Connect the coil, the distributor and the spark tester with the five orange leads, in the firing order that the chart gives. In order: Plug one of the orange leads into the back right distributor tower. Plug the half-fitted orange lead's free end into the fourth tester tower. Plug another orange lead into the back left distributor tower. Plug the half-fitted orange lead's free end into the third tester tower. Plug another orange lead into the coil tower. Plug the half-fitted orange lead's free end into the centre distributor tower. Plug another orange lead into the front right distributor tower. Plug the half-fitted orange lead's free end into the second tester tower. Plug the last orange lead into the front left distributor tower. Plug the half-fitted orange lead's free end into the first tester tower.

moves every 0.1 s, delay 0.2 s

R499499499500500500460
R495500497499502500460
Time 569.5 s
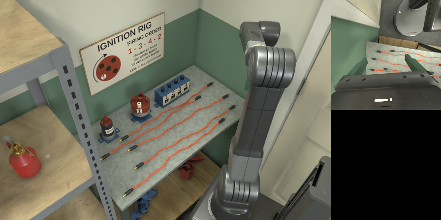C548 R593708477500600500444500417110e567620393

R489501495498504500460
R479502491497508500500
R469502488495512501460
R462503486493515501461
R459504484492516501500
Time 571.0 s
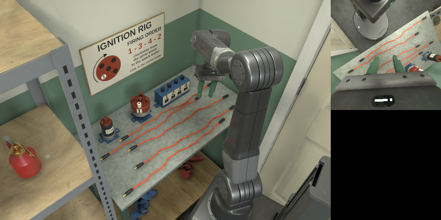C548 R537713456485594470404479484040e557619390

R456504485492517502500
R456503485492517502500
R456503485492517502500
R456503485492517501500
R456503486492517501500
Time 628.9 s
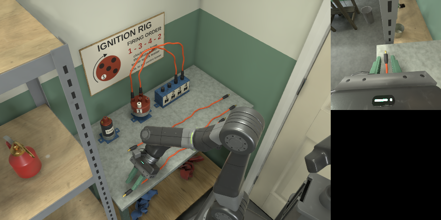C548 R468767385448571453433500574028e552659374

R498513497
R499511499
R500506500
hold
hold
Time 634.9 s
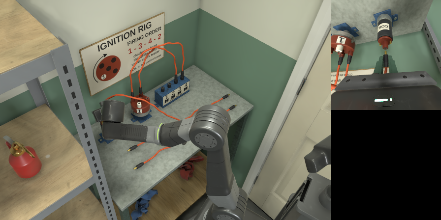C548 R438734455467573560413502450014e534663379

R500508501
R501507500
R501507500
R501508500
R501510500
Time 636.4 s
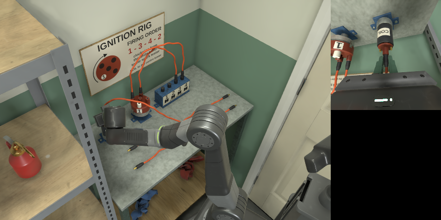C548 R438740455467571561413502450014e532664380

R501497500501500500512
R501498500
R501499500
R502498499
R505497493499500499500
R509495485498499498500
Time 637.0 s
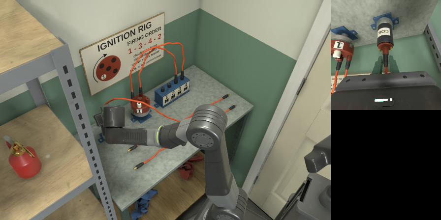C548 R438740456467571562413503450026e532664380

R517492476497496496500
R526489472496495494508
R536489477494493491500
R543492486492491488500
R545494497492490487500
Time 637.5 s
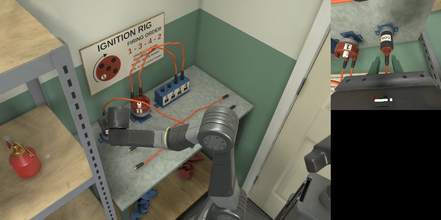C548 R447736445469577556417506445034e545660374

R545496504492490487500
R545497506491490486500
R545497507491490486500
R545498508491490487500
R545499509492491487500
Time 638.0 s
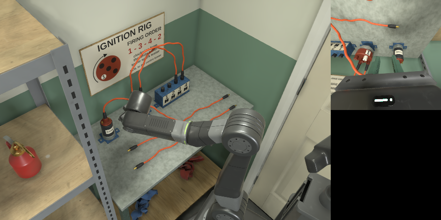C548 R471733444480590538432515428034e557658371

R544501511492491486500
R542504513492490486500
R541507515491490487500
R540508516491490487500
R539511518492490486500
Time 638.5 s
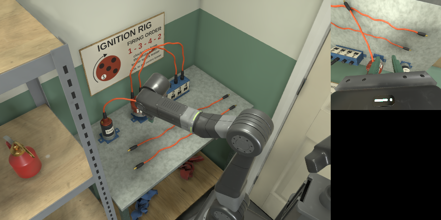C548 R495734450497598521451517414034e558658372

R538514520493491486500
R536516522492491486500
R535518523492490486500
R535520523492490487500
R533523520492490487500
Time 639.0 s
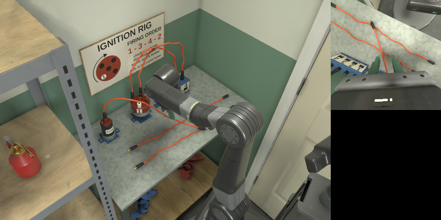C548 R516741460519598506472511405034e551660383

R528527514493491488500
R522529508495492489500
R515524503496494492500
R509517499497497495500
R504508499
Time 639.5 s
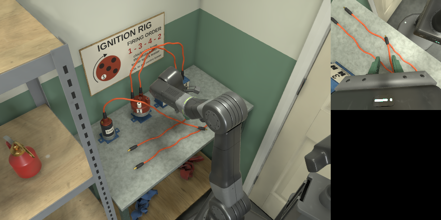C548 R531756468540592498490502400034e544664395

R501502499
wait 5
R500499499
hold
hold
R506502498500498500495
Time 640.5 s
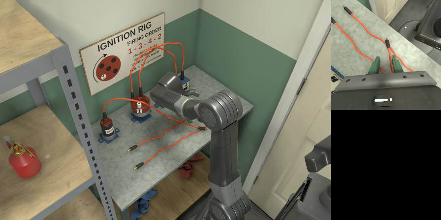C548 R532759468542591497492500400034e543664396

R512506496500496501500
R517509495500495502500
R520511494500494502500
R521511494500493502500
R520511494500494502500
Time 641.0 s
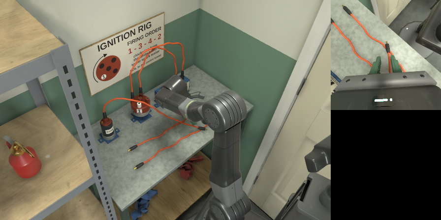C548 R539763466540592500499500400029e546663394

R515511496500496502500
R509510498500497501500
R505510498
R503510499
R502510499
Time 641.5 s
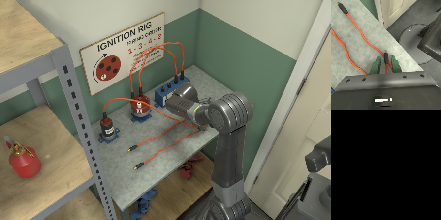C548 R546769465538593502507500400029e549662392

R501509499
R500506500
hold
hold
R500499499501500501471
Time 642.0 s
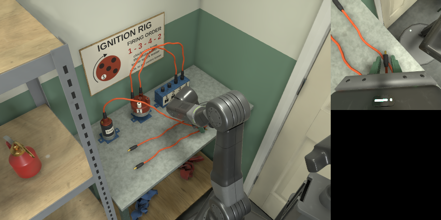C548 R547773465538593502507500400029e548663395

hold
R501499499500500500500
hold
hold
hold
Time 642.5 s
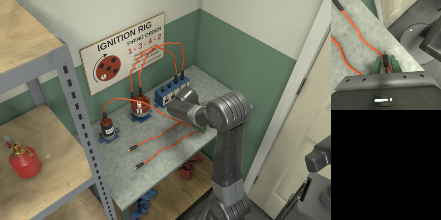C548 R547773465537593503507500400023e548662394

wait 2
R499492499501501501500
R499483499501502503500
R498472498502504506500
R497464498504507509500
R496459497505509512500
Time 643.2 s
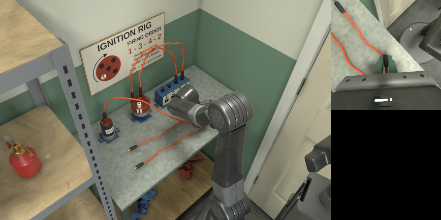C548 R546768464534594503504502400014e552661389

R494457497505509513500
R490460498505509514500
R485464499505510514500
R480470502505510514500
R474476505506510514500
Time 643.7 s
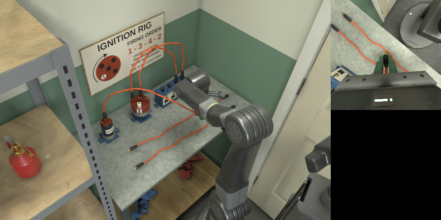C548 R542746463512599509486510402014e561658374

R468482507506510514500
R464486507505510514500
R460490509505510514500
R457492510506510514500
R455494511506509514500
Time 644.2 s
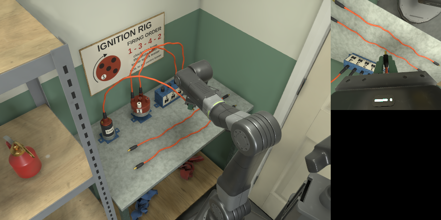C548 R528735466491598518466514407014e562658370

R454496512506509514500
R453497513506510515500
R453496512506510515500
R454496512506510514500
R456497512506509514500
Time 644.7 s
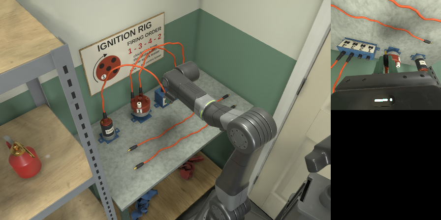C548 R500732474469589533444511418014e559658374

R461499512506508512500
R468502513505507510500
R475506515504506509500
R480508517503505508500
R485509515503504506500
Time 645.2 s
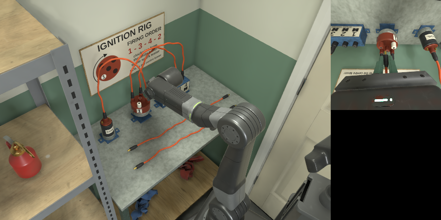C548 R479732481457577547429504429014e552660380

R490507511502503504500
R495504505
hold
hold
hold
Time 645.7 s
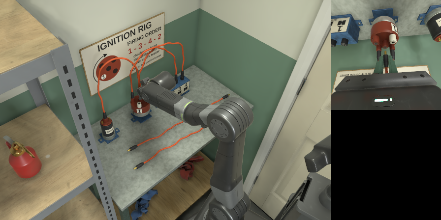C548 R473736487454572552425500433014e548661385

hold
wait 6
R501503499501500501500
R501507499501500502500
R501508499
R501508500
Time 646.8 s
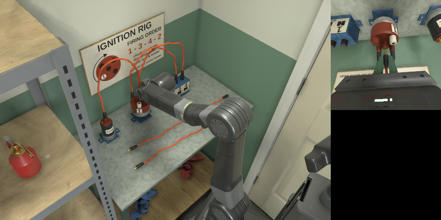C548 R473737487453571553426500433014e548661385

R501508500
R500508500
R500510500
R500510500
R500512500
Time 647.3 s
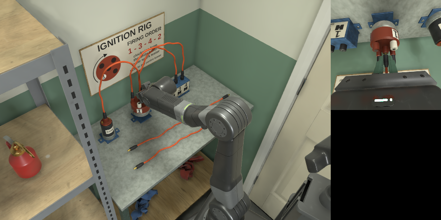C548 R473741487452570553426500433014e547661386

R500514500
hold
R500509500
R500504500
R500498500
R500497500499500499500
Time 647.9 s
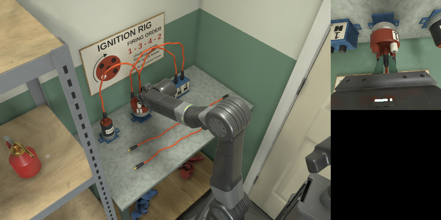C548 R473742487452569554426500433014e547661386

hold
hold
hold
hold
R500498500501500500513
R500499500
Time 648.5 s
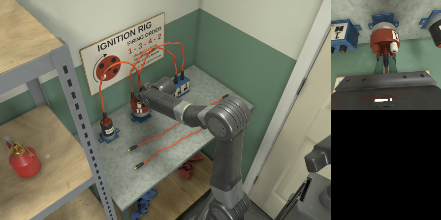C548 R473742487453571553426500433014e547661386

hold
R501499499500501501500
R504499496498502501500
R508497491495503501500
R513495485492506501500
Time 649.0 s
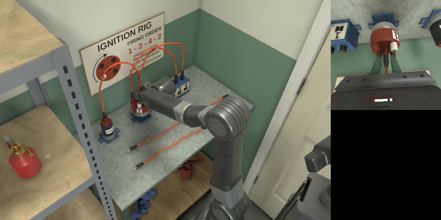C548 R474742487453571553425499434027e547661385

R517493481489508501500
R518493479487510501500
R516494478486511501508
R512497479485511501500
R508500482485511502500
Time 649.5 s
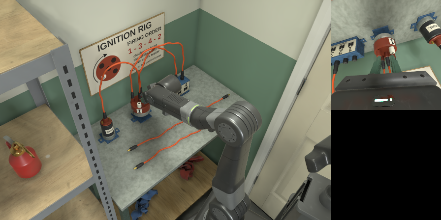C548 R482739477459580544415484449027e554659378

R503504484485511502500
R499506486485510501500
R497508486485510501500
R497508486485511502500
R497506486486511502500
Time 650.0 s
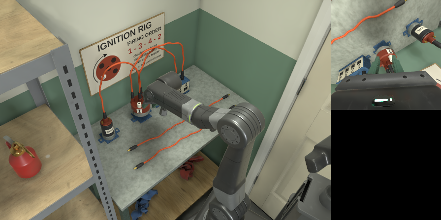C548 R484740469463588529409471471035e554659378

R498506486486510502500
R497507486485510502500
R497507486485511501500
R497506486485511501500
R497505486485511502500
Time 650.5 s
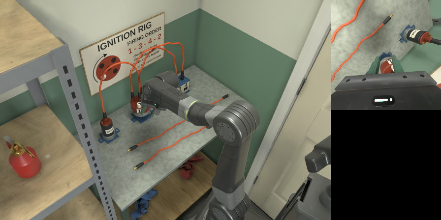C548 R482745460464593510407464504035e551660381

R497506487486511502500
R496506486486510502500
R496505486485510502500
R497505486485511502500
R497505486485511502500
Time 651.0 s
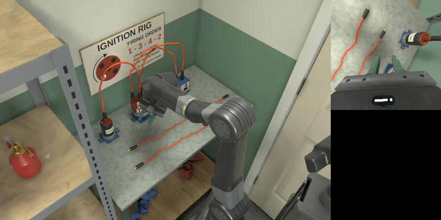C548 R479748453461592491412466533035e549661385

R496506486485510502500
R496506487486510501500
R496507488486511501500
R496509490486511502500
R495511492485511502500
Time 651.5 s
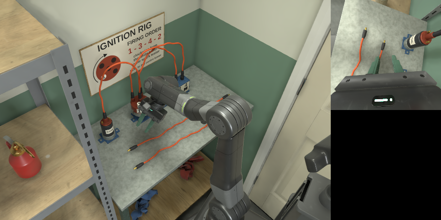C548 R477752446455586475423476559035e547661388

R495513493485511502500
R495514494486510502500
R495513495487509502500
R495511496488509502500
R497508497491507501500
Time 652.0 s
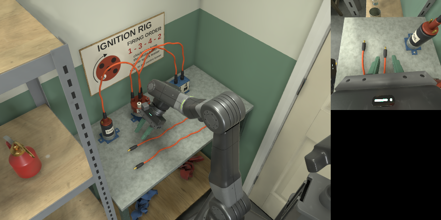C548 R474759442445575463437492577035e544664395

R498505498495504500500
R499502498498502500500
hold
hold
hold
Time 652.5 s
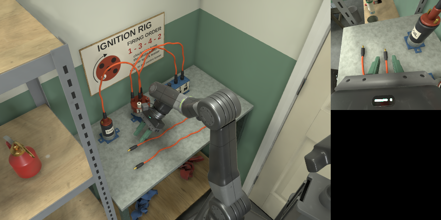C548 R473762442442571460443499582035e542665398

R496505495500499500494
R490511491
R487514490499499500500
R488514490
R492514493
R495513495
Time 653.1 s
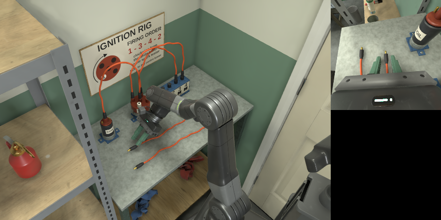C548 R468767438442571459442500581029e538666399

R498512497
R499511498
R500507499
hold
hold
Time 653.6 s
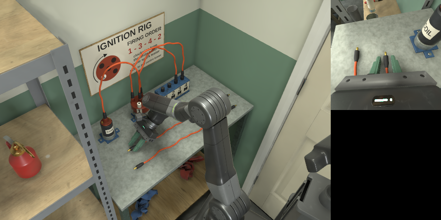C548 R466774436442570459442500581028e535668402

R500500499500500500472
hold
hold
hold
hold
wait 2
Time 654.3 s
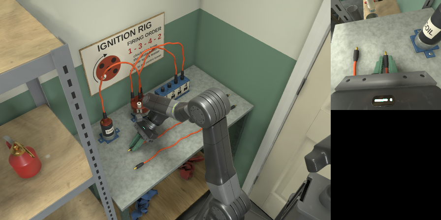C548 R466774436442570459442500582014e535668402

hold
R500493500503498499500
R501486500505496498500
R503479502509495497500
R504477504512493496500
R504476505514491495500
R505477507515491495500
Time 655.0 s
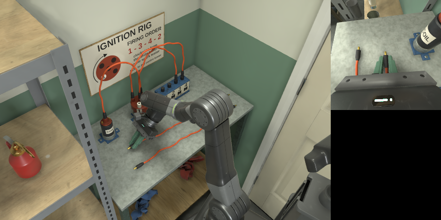C548 R467767437447576463437494577014e539665395

R505478508515491495500
R505478509515490495500
R505478509515490495500
R505477509515490495500
R505477509515491495500
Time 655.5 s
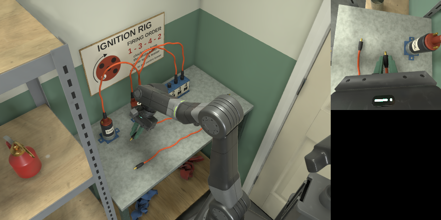C548 R469755442461589478423481561014e543662387

R505477509515491495500
R506479510515490495500
R506481512516490495500
R507482514516491495500
R507483515515491495500
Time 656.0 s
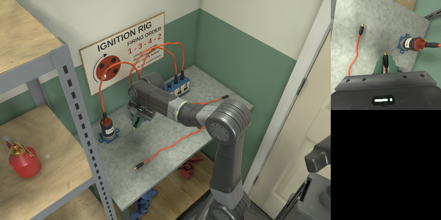C548 R472743448472596498411475538014e547660381

R508486517515490495500
R509488518515490495500
R510490520515490496500
R510492522516491496500
R511494523516491495500
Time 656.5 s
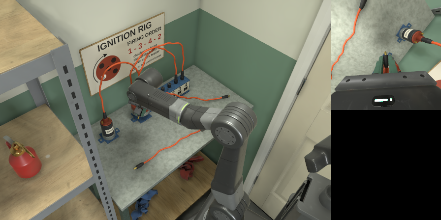C548 R476735457479595522404476514014e550659378

R511495524516490495500
R511495525515491495500
R510495525515491495500
R507499525516490495500
R504502526516491495500
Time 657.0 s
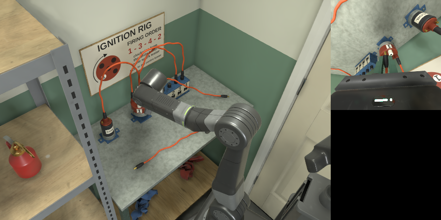C548 R482732471482587545402485490014e552659377

R499506526514492496500
R495508523512493497500
R495507517510494497500
R497505511507496498500
R499503505
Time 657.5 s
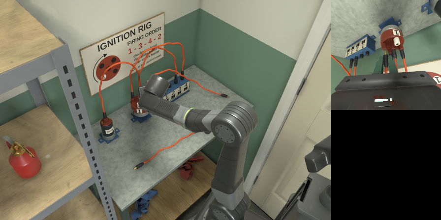C548 R482735484480575563404498472014e549660381

hold
hold
hold
hold
hold
